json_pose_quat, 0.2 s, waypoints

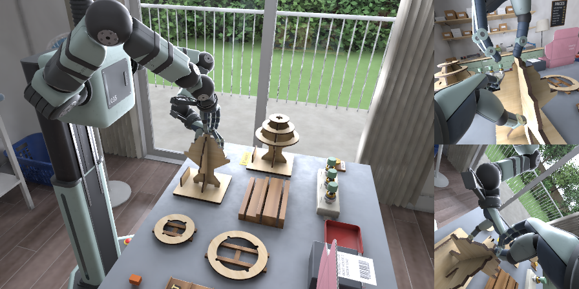R 416 36 229, 0 0 -100, 1 100 0, 19, tips 12 24 104, 18 56 105, 4 56 106, -10 56 102. L 415 43 138, 27 -66 -70, -96 -15 -22, 66, tips 13 0 104, 18 -78 105, 3 -78 105, -10 -78 102. Base. Camera 683 -836 710, -22 83 -51, 96 27 1
{"right": {"position": [0.416, 0.036, 0.229], "rotation": [0.001, -0.003, -1.000, 0.000], "gripper": 0.019, "thumb": [0.012, 0.024, 0.104], "index": [0.018, 0.056, 0.105], "middle": [0.004, 0.056, 0.106], "ring": [-0.010, 0.056, 0.102]}, "left": {"position": [0.415, 0.043, 0.138], "rotation": [0.164, 0.673, -0.630, 0.351], "gripper": 0.066, "thumb": [0.013, 0.000, 0.104], "index": [0.018, -0.078, 0.105], "middle": [0.003, -0.078, 0.105], "ring": [-0.010, -0.078, 0.102]}, "base": [0.000, 0.000, 0.000]}

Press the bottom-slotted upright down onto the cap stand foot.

{"right": {"position": [0.417, 0.035, 0.225], "rotation": [0.001, -0.006, -1.000, 0.003], "gripper": 0.020, "thumb": [0.011, 0.023, 0.104], "index": [0.017, 0.057, 0.106]}, "left": {"position": [0.416, 0.044, 0.138], "rotation": [0.165, 0.669, -0.634, 0.351], "gripper": 0.067, "thumb": [0.013, 0.001, 0.104]}, "base": [0.001, 0.001, 0.000]}
